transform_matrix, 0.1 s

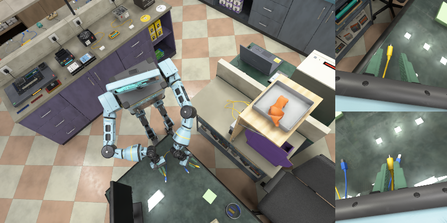R 600 -157 88, 67 0 -74, 0 -100 -1, 12. L 655 80 50, 54 41 -74, 61 -80 0, 34. Base. Camera 984 -69 1677, -46 10 -88, 47 87 -14
right matrix: 0.740 -0.002 0.673 0.600 -0.006 -1.000 0.004 -0.157 0.673 -0.007 -0.740 0.088; gripper: 0.012
left matrix: 0.585 0.606 0.539 0.655 0.449 -0.795 0.407 0.080 0.676 0.005 -0.737 0.050; gripper: 0.034
base: 0.000 0.000 0.000

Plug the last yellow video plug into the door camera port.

right matrix: 0.739 -0.001 0.673 0.600 -0.006 -1.000 0.005 -0.157 0.673 -0.008 -0.739 0.088; gripper: 0.000
left matrix: 0.569 0.632 0.526 0.663 0.468 -0.775 0.425 0.088 0.676 0.005 -0.737 0.032
